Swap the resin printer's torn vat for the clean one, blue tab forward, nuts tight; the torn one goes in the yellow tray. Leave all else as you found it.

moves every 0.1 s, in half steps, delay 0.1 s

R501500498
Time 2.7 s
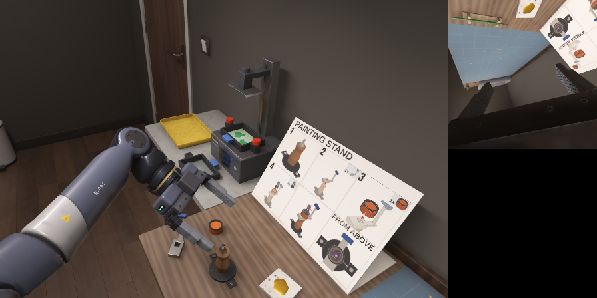C533 R503613354578557474536495593110e434582289

R501496498
R501490498e500490500
R501480498e500478500
R501470498e500468500
R500462497e500462500
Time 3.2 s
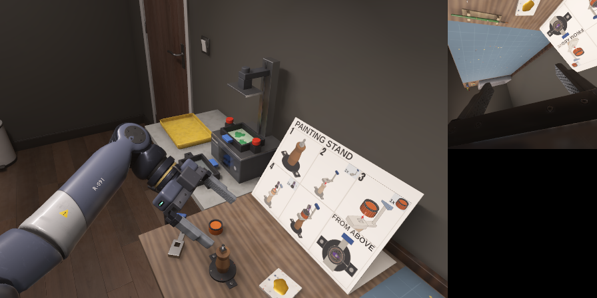C533 R503609354578557474536495593110e434578289

R500454497e500458500
R500446500e500456500
R500448500e500458500
R501454498e500458500
R501458498e500458500
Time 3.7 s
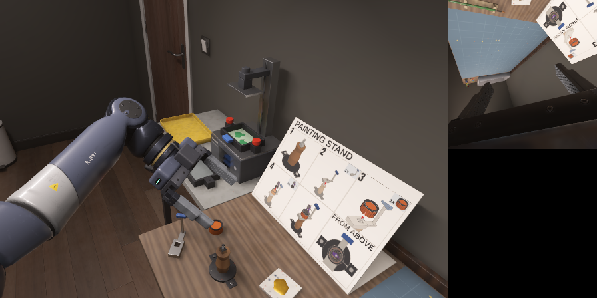C533 R503596354578557474536495593110e434567289

R501458498e500458500
R501460498e500458500
R500460497e500458500
R500456497e500458500
R501460498e500460500
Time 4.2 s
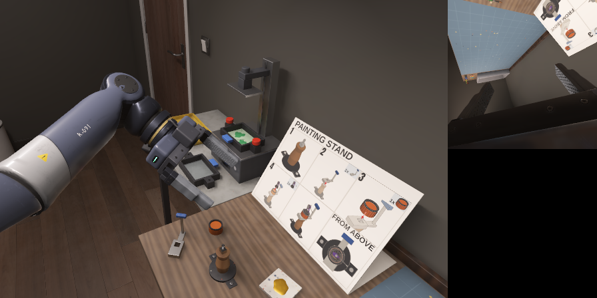C533 R503585354578557474536495593110e434555289

R501458498e500458500
R501456498e500458500
R501458498e500458500
R501460498e500458500
R501460498e500458500
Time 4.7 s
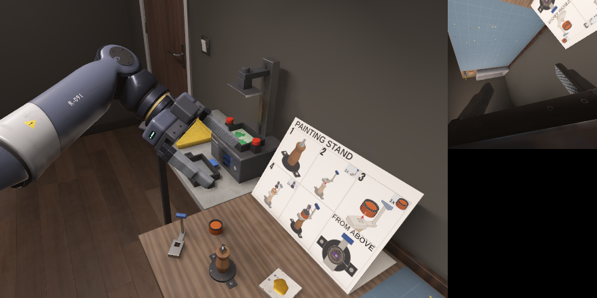C533 R503573354578557474536495593110e434544289

R500458497e500458500
R500458497e500458500
R501458498e500458500
R501458498e500458500
R501456498e500458500
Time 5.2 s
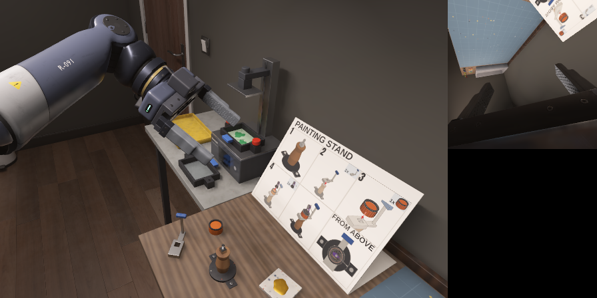C533 R503562354578557474536495593110e434532289

R501458498e500458500
R501462498e500458500
R501470498e500458500
R500482497e500472500
R500492497
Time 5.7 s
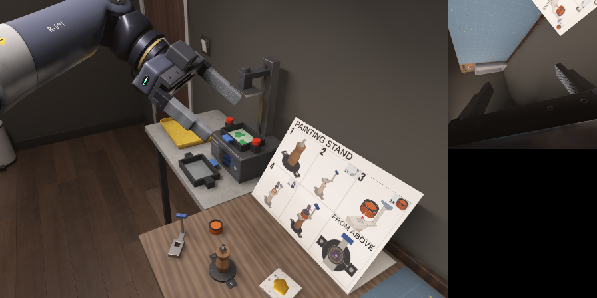C533 R503553354578557473536495593110e434522289

hold
hold
hold
R501498498
B500503500
B501510499
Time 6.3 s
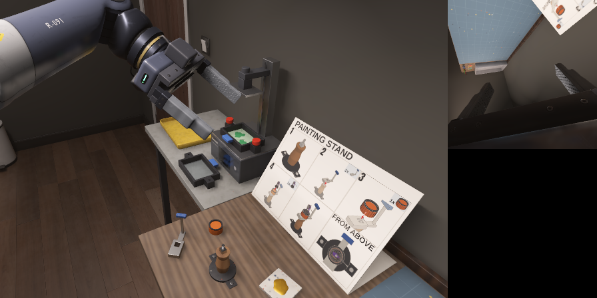C533 R503553354578557474536495593110e434522289

B502518498
B502526497
B503533496
B504540495
B504547495
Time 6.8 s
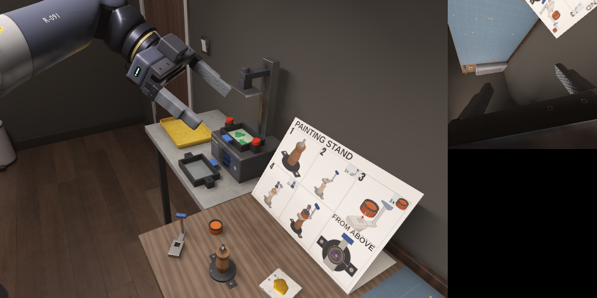C533 R496553364577557473537494593110e426522302

B504553494
B505558494
B506561493
B506565493
B506569492
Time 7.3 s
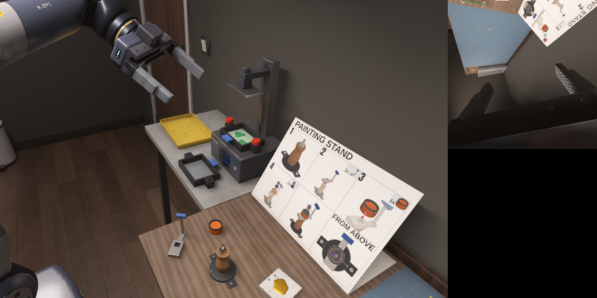C533 R482553388577557471539495592110e409522329

B506571492
B507569492
B507571492
B506569492
B506565493
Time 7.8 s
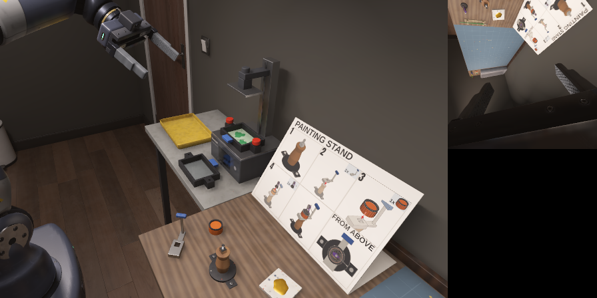C533 R464553419576557469542495591110e390522361

B506563493
B505560493
B505554494
B505549495
B504541495
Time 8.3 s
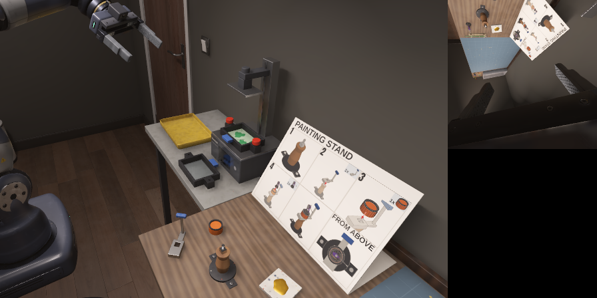C533 R450553445575557467544495590110e375522388

B503536496
B502528497
B502521498
B501512499
B501505499
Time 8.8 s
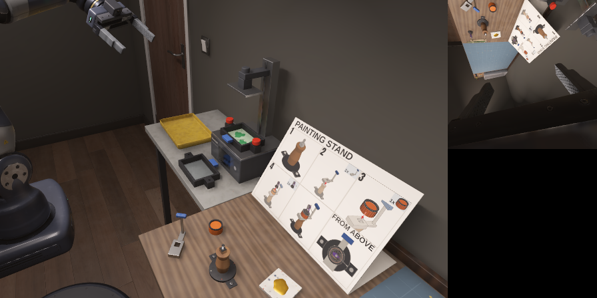C533 R443553458575557466545495589110e368522400

B504505499
B511512498
B520521497
B527528496
B532535495
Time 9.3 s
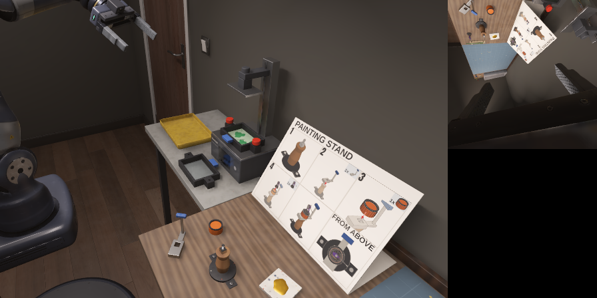C533 R445553466574557465546494589110e371522412

B538541494
B541545494
B544547493
B546549493
B545548493
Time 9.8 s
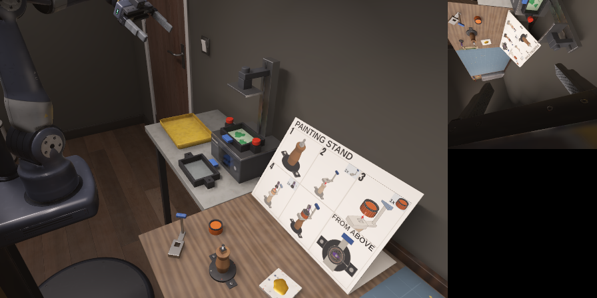C533 R453553495574557464548494588110e377522444

B542545494
B539542494
B535538494
B529532495
B523525497
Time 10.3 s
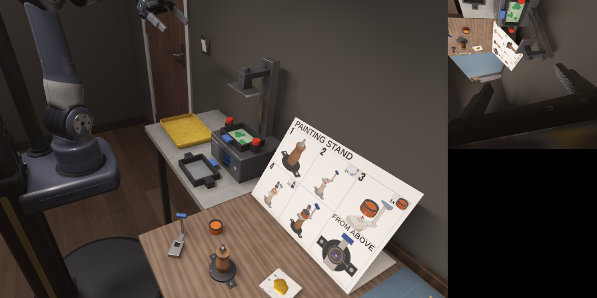C533 R461553525573557462550495587110e384522473

B517517498
B508508499
hold
hold
hold
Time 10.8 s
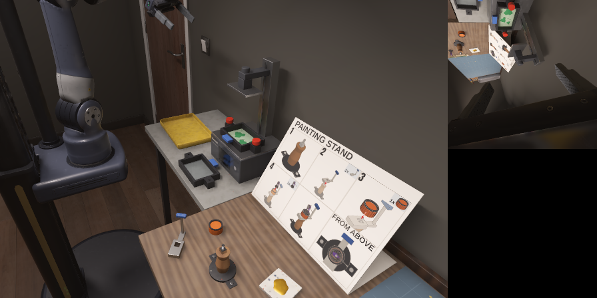C533 R463553532572557461550495586110e385522479

hold
hold
hold
R505512493510500500460
R511526491520500499460
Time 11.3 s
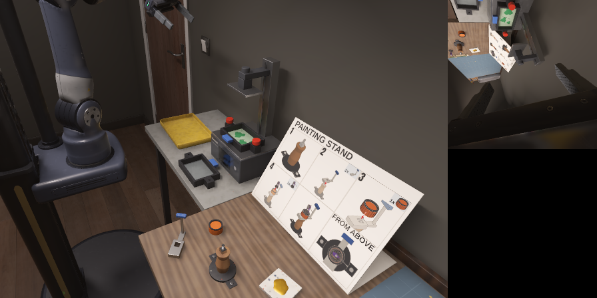C533 R464554532573558463550492586106e385522478

R516542484533504498460
R520558482547506499460
R522564479554510499460
R523568477559514500500
R522568479560520501500
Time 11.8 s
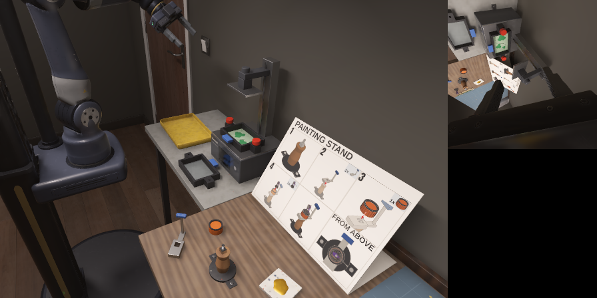C533 R469569527572568485556457571061e379522468

R520568478561524503500
R522566476561528503500
R523566477563530505500
R523566477561532506500
R523568477562538509500
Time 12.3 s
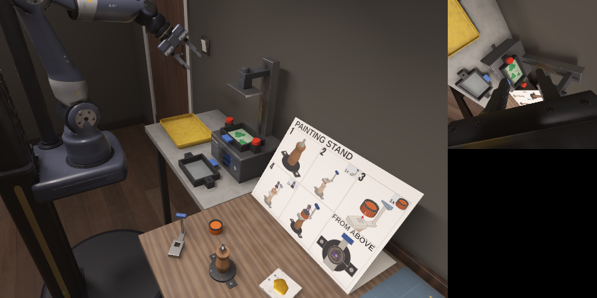C533 R475588522568573507571432518048e374522466

R523566477562540509500
R524566476563542507500
R523564474562544509500
R524566473564546510500
R525568474564548510500
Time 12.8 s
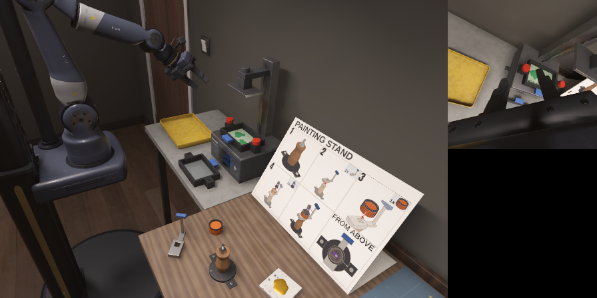C533 R482606515569569522569448449048e378522471

R525566474559548509500
R525562474555546509500
R523558474553544508500
R520552475547540506500
R517544475538534505500
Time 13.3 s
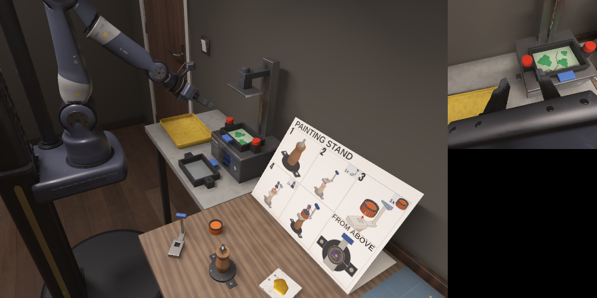C533 R489623509574562526540490409048e394522477

R510524485523520502500
R503506495507506500500
hold
hold
R511508505501500498500
R526518511501500496500
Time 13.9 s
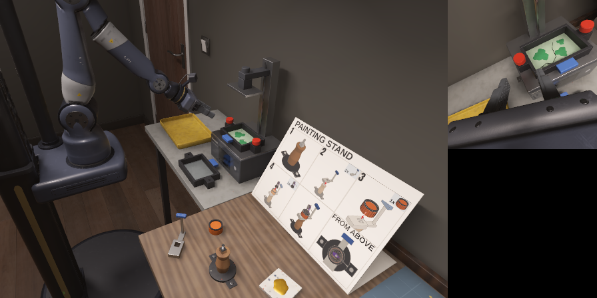C533 R490626507576560525531500405048e400523478

R546530518502500494500
R557538523503500492500
R557536523502500494500
R551526518501500496500
R544516514
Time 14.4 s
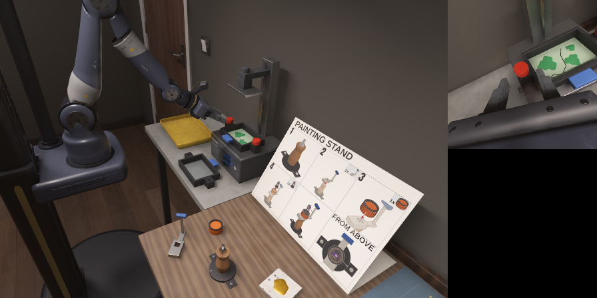C533 R504635512579555526531500405048e419530485

R536512511
R521506508
hold
R498498499
hold
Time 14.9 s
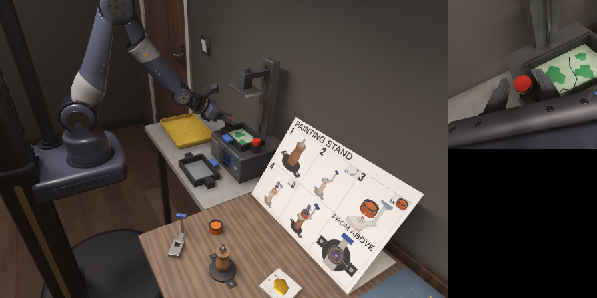C533 R510637515579555526531500405048e424532486

hold
hold
hold
R498498496
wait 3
R499500502501500498472
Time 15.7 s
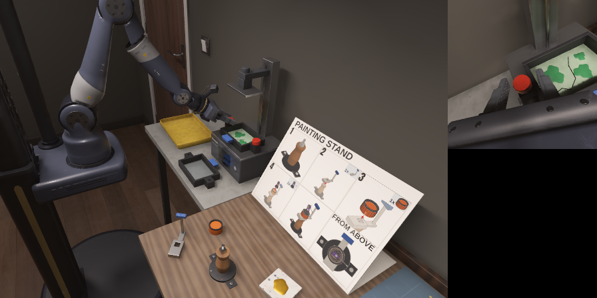C533 R510637514579555526531500405048e424532486

R499502502501496498500
R499500502500484500500
R499498502500472500500
R496498502500466500500
R496498502500464500500
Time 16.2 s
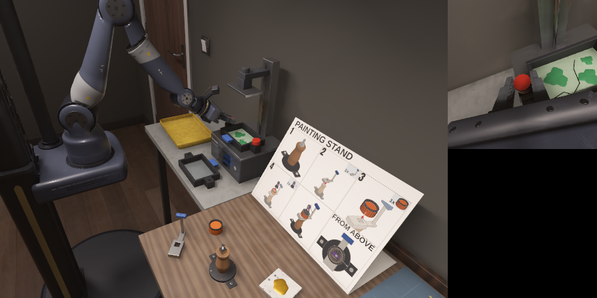C533 R510637515574555539547500412028e426533482

R496500499500472500500
R496500499500488500490
hold
hold
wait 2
R488498486500500500510
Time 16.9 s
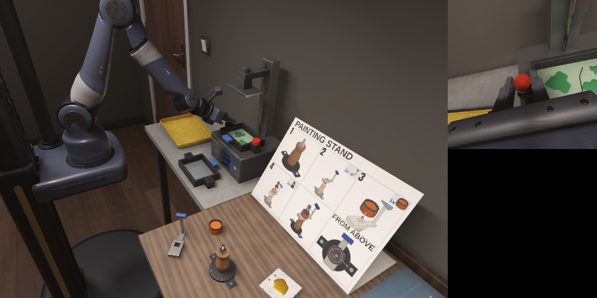C533 R510637515569554548558500418028e427533480

R480498476
R477496484
R487498508
R510500524
R531500529500500500492
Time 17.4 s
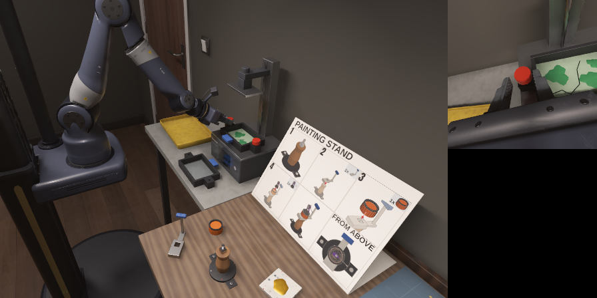C533 R507637515569554548558500418039e426533480

R540500530
R540500530
R527500517
R513500495
R490498476
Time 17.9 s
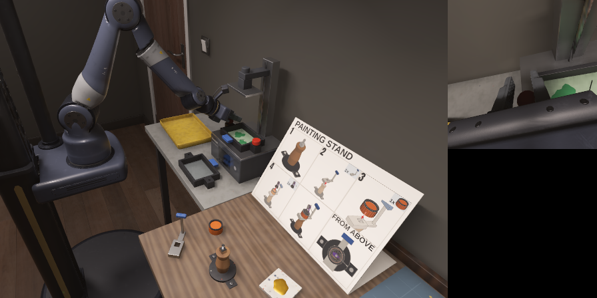C533 R516637519568555548558500418030e430535482

R468498468
R457500463
R457500463
R468500480
R485500504
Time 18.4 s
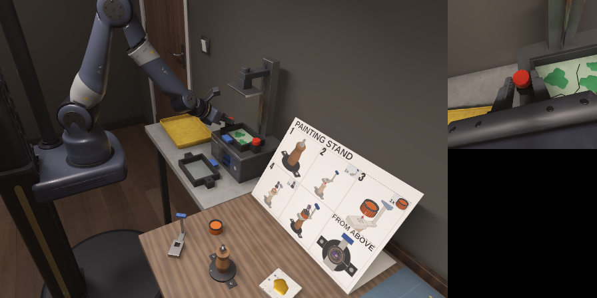C533 R507637513569554549558500418030e426532479

R510500521
R530500531
R540500537
R539500535
R529500518
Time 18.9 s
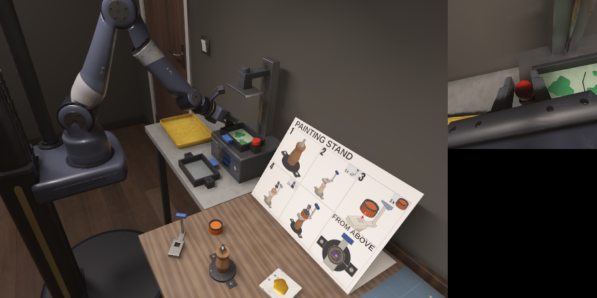C533 R514637519569555548557500418030e429535482

R513500495
R490498476
R467498470
R453500462
R456500462
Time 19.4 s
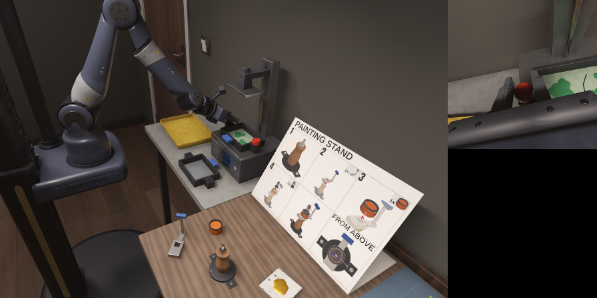C533 R510637515568554549558500418031e427533480

R469500481
R484500501
R510500521
R532500532
R540500537
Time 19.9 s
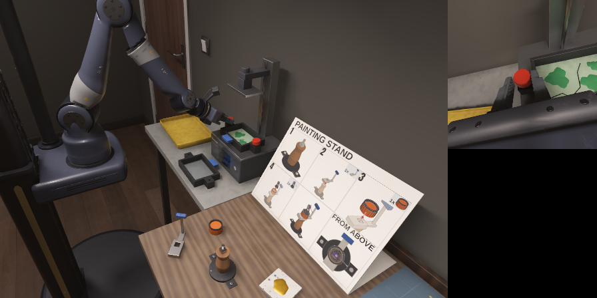C533 R510637515569554548557500418031e427533480

R541500536
R531500519
R515500496
R488498475
R466498469
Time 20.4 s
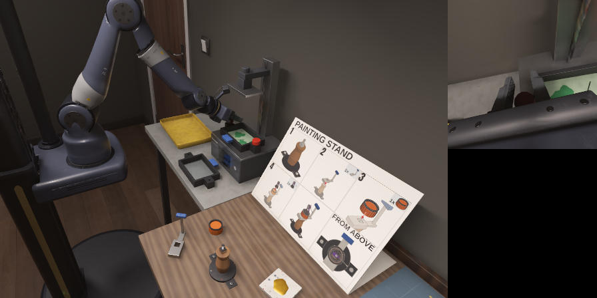C533 R516637518569554549558500418031e430535481

R451500461
R456500462
R469500481
R486500502
R510500521
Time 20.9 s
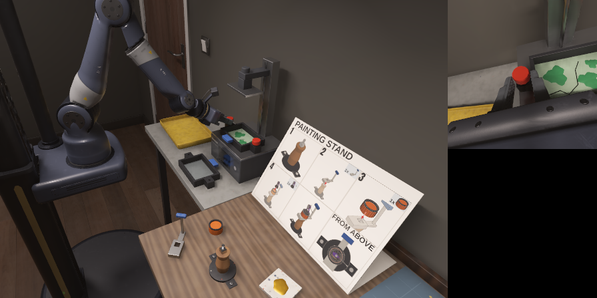C533 R506637513569554548557500418031e425532479

R532500532
R541500539
R543500537
R531500519
R515500496
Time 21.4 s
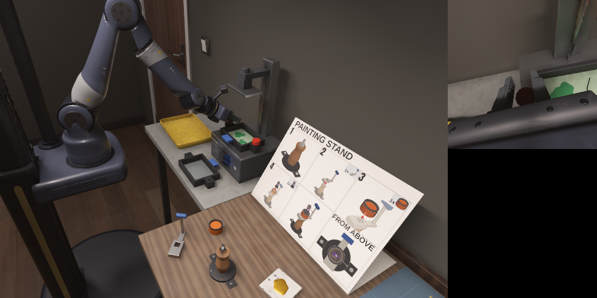C533 R516637520568555548558500418030e430535482

R488498475
R464498468
R453500460
R454500461
R468500480
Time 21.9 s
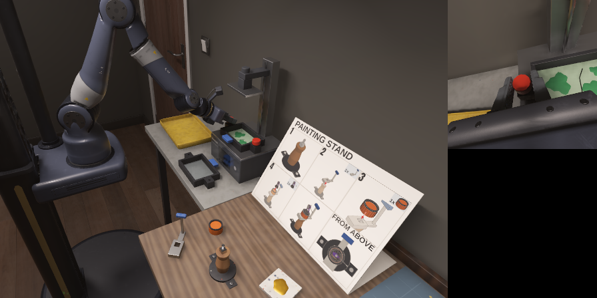C533 R508637514568554549558500419031e426533479

R484500501
R511498522
R533498533
R543500540
R543500537
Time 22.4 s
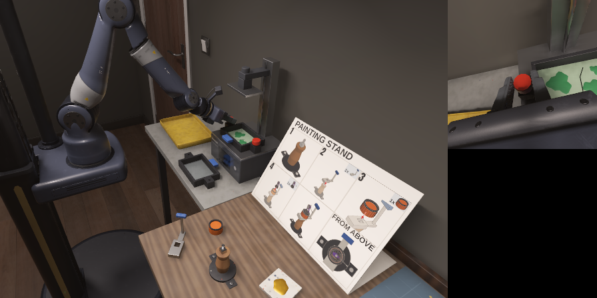C533 R513637517569555548557500418031e428534481

R531500519
R515500496
R488498475
R464496468
R451500459
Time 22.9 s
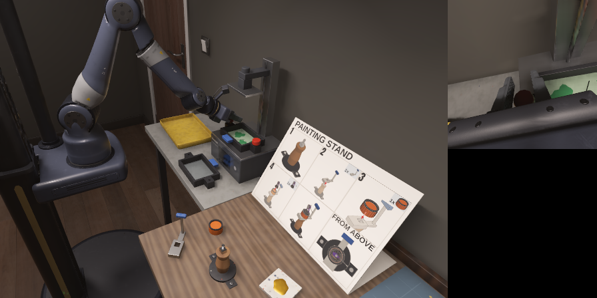C533 R513637517568554549558500418031e429534481

R453500460
R467498482
R485496504
R511498522
R532500532
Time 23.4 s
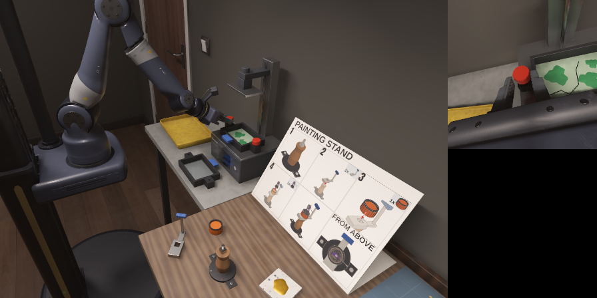C533 R508636514569554548557500418031e425532479

R543500537
R538500533
R527498514
R511498491
R482496470
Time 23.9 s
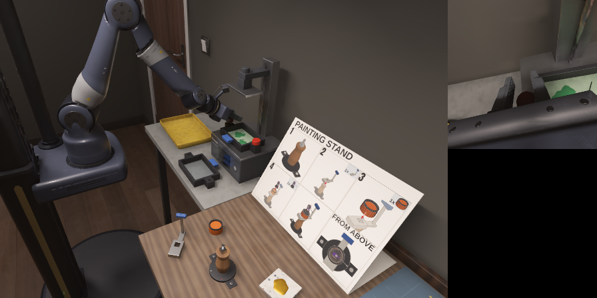C533 R516636519568555548558500418030e430535482

R457496463
R466500469
R489500485
hold
hold
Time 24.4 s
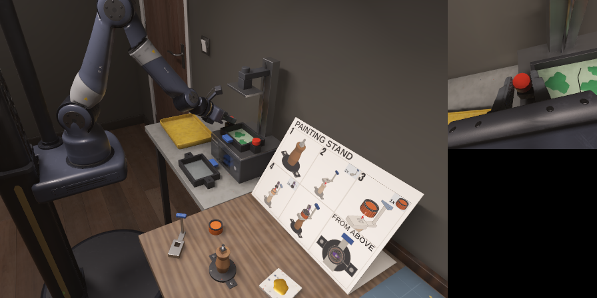C533 R510636515568554549558500419031e427533479

R501498498498500499493
R498498503498498499500
R499498502500486500500
R496496502500470500500
R497496500500462500495
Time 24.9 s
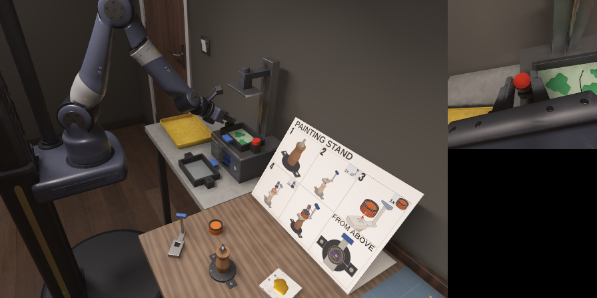C533 R510636515562555556567500426028e428534477

R496496502500464500500
R496498499502476501500
hold
hold
hold
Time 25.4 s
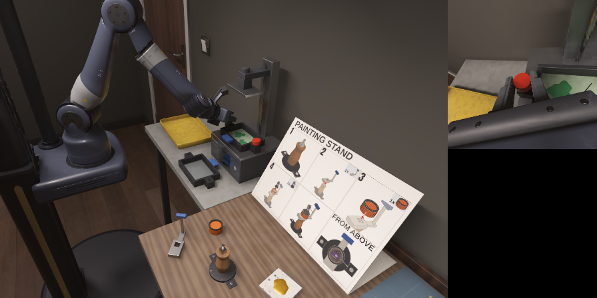C533 R509635515551554567579500439028e431535474

hold
R498492499
R496486499
R482486495500504500500
R461492490500506500500
R433498488500510500500
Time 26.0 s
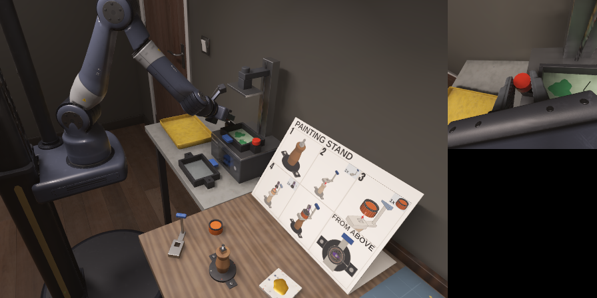C533 R505633514553554565578500437028e426533474

R413502486500514500500
R406508488500516500500
R411516492500514500500
R430532500500512500500
R449548506500512500500
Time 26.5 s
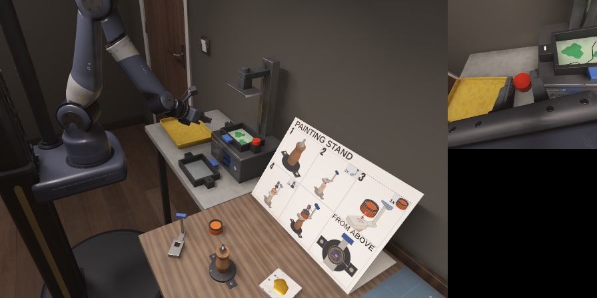C533 R483637512561554558569500427028e416528476

R464564509502512501500
R480574508502512501500
R497586505500514500500
R506594502498516499500
R509588501498514499500
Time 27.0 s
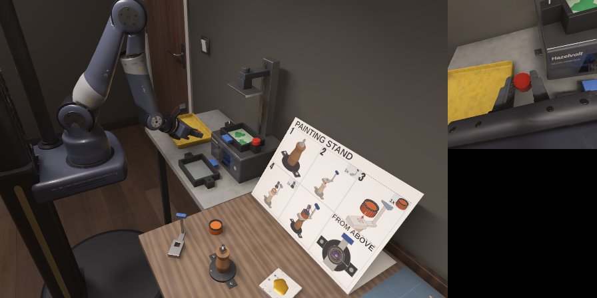C533 R478659514568554550559501419028e441543485

R509574501498510499500
R504554501500506500500
R502534501
R500516500
hold
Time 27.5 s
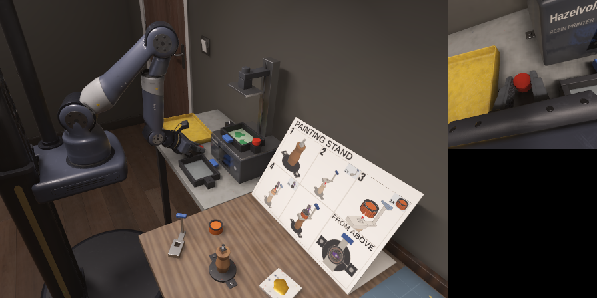C533 R480672514570554546555500416028e454558491

hold
R498500499500500500520
hold
hold
hold
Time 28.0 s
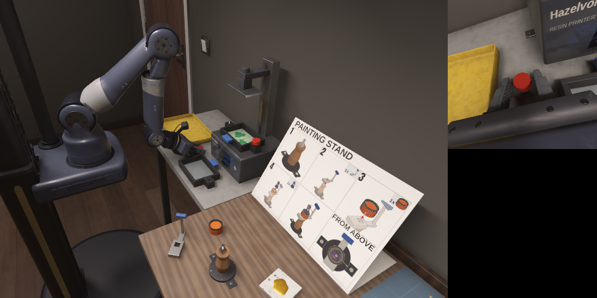C533 R480672514570554546555500416048e454558491

R500496500
R500490500
R498480499
R493472493500502500500
R490464483500504500500
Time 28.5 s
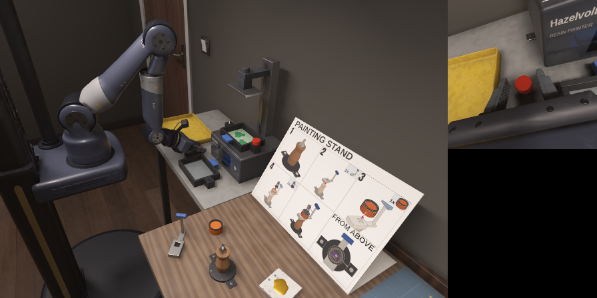C533 R479668514570554546554500416048e451554490

R497452469500506500500
R508444454501506498500
R529448437501508498500
R547458428501510498500
R556460422501510498500
